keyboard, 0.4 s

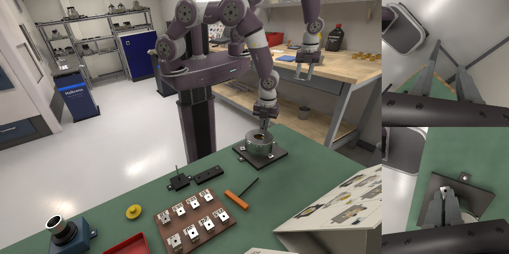R 268 495 692, 1 100 0, 84 0 -54, 8. L 516 359 912, 0 100 1, 91 1 -41, 40. Base. Camera 1420, -6 54 84, 99 12 0

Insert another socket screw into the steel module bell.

R> f24 x8
